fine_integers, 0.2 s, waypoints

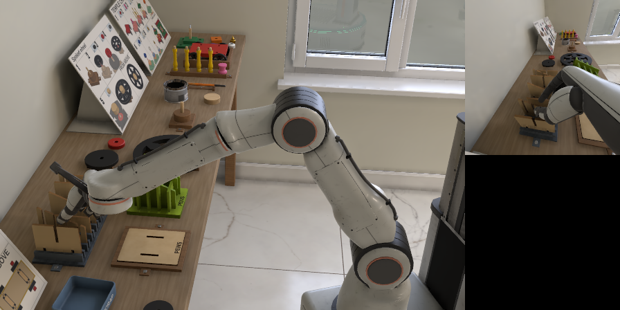R 689 -388 117, 57 -30 -77, -45 -89 1, 4, tips 21 48 177, 22 84 178, 9 62 105, -14 57 94, -31 55 85. Base. Camera 635 891 1023, -23 -82 -52, -96 26 1
68862,-38808,11728,27264,-6487,9862,353,2113,4847,17683,2243,8425,17802,889,6235,10527,-1377,5729,9387,-3053,5545,8451,0,0,0

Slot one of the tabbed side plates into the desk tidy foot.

69517,-39109,10796,27259,-6476,9879,390,2115,4830,17687,2206,8468,17802,885,6217,10518,-1379,5734,9403,-2983,5549,8385,18,-9,-1
